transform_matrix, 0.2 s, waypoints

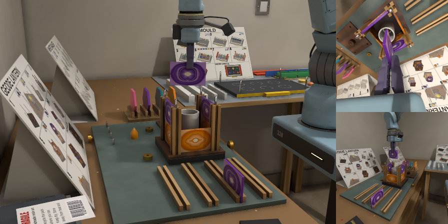R 514 39 257, 0 0 -100, 35 94 0, 4. Base. Camera 806 905 406, -25 -92 -29, -97 26 0
matrix: -0.937 0.350 0.001 0.514 0.350 0.937 0.001 0.039 -0.001 0.002 -1.000 0.257; gripper: 0.004
base: 0.000 0.000 0.000

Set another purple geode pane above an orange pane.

matrix: -0.993 0.121 0.001 0.507 0.121 0.993 0.002 -0.007 -0.001 0.002 -1.000 0.261; gripper: 0.000
